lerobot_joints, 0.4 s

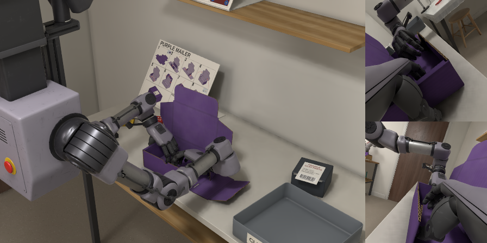R joints 35 -1 60 69 -94 -65, 545 -42 800, -24 54 -80, 24 84 49, 51, tips 14 14 124, 23 80 125, 5 80 125, -14 81 121, -35 81 110. L joints 39 -7 61 33 -95 -82, 590 95 775, 3 -3 -100, 1 100 -3, 69, tips 17 -3 124, 24 -88 125, 5 -87 125, -14 -83 122, -35 -82 109. Torso joints 561. Base. Camera -556 -1067 1872, 64 58 -50, 67 -75 -2
{"right_j1.pos": 35.3, "right_j2.pos": -0.8, "right_j3.pos": 60.0, "right_j4.pos": 69.4, "right_j5.pos": -94.2, "right_j6.pos": -65.2, "right_grip.pos": 53, "right_thumb_x.pos": 14.4, "right_thumb_y.pos": 14.2, "right_thumb_z.pos": 124.2, "right_index_x.pos": 23.4, "right_index_y.pos": 79.6, "right_index_z.pos": 125.5, "right_middle_x.pos": 5.0, "right_middle_y.pos": 80.3, "right_middle_z.pos": 125.4, "right_ring_x.pos": -13.8, "right_ring_y.pos": 80.6, "right_ring_z.pos": 121.3, "right_little_x.pos": -35.1, "right_little_y.pos": 80.7, "right_little_z.pos": 109.5, "left_j1.pos": 39.5, "left_j2.pos": -7.3, "left_j3.pos": 60.7, "left_j4.pos": 33.3, "left_j5.pos": -94.9, "left_j6.pos": -82.3, "left_grip.pos": 72, "left_thumb_x.pos": 17.5, "left_thumb_y.pos": -3.3, "left_thumb_z.pos": 124.3, "left_index_x.pos": 24.3, "left_index_y.pos": -88.3, "left_index_z.pos": 124.7, "left_middle_x.pos": 5.0, "left_middle_y.pos": -86.8, "left_middle_z.pos": 124.6, "left_ring_x.pos": -14.0, "left_ring_y.pos": -82.5, "left_ring_z.pos": 122.1, "left_little_x.pos": -35.4, "left_little_y.pos": -82.1, "left_little_z.pos": 109.2, "t1.pos": 560.9, "forward.pos": 0.0, "left.pos": 0.0, "turn_left.pos": 0.0}

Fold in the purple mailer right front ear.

{"right_j1.pos": 33.8, "right_j2.pos": 3.3, "right_j3.pos": 71.4, "right_j4.pos": 71.8, "right_j5.pos": -92.7, "right_j6.pos": -58.4, "right_grip.pos": 56, "right_thumb_x.pos": 15.6, "right_thumb_y.pos": 11.5, "right_thumb_z.pos": 124.8, "right_index_x.pos": 23.3, "right_index_y.pos": 80.0, "right_index_z.pos": 125.5, "right_middle_x.pos": 5.0, "right_middle_y.pos": 80.0, "right_middle_z.pos": 125.6, "right_ring_x.pos": -13.4, "right_ring_y.pos": 80.3, "right_ring_z.pos": 121.2, "right_little_x.pos": -35.4, "right_little_y.pos": 80.4, "right_little_z.pos": 109.7, "left_j1.pos": 38.8, "left_j2.pos": -7.4, "left_j3.pos": 59.8, "left_j4.pos": 32.6, "left_j5.pos": -94.3, "left_j6.pos": -83.2, "left_grip.pos": 71, "left_thumb_x.pos": 14.9, "left_thumb_y.pos": -3.8, "left_thumb_z.pos": 124.4, "left_index_x.pos": 24.4, "left_index_y.pos": -85.6, "left_index_z.pos": 125.2, "left_middle_x.pos": 5.0, "left_middle_y.pos": -87.2, "left_middle_z.pos": 124.8, "left_ring_x.pos": -14.3, "left_ring_y.pos": -82.3, "left_ring_z.pos": 122.1, "left_little_x.pos": -35.2, "left_little_y.pos": -82.2, "left_little_z.pos": 109.1, "t1.pos": 560.1, "forward.pos": 0.0, "left.pos": -0.1, "turn_left.pos": 0.0}
